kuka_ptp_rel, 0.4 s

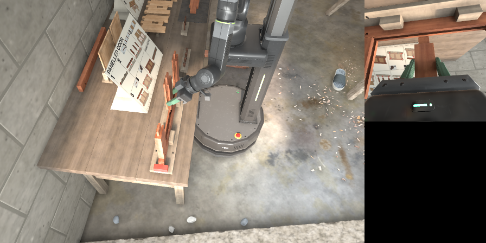R joints -79 51 105 -74 46 146, 320 448 937, 70 -2 -71, 4 100 1, 52. Torso joints 527. Base. Camera 173 1164 1849, 8 -55 -83, -99 -11 -2

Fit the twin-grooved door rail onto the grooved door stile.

PTP_REL {A1 -0.41, A2 0.16, A3 0.31, A4 -0.67, A5 0.33, A6 0.29}
GRIP(41.9)
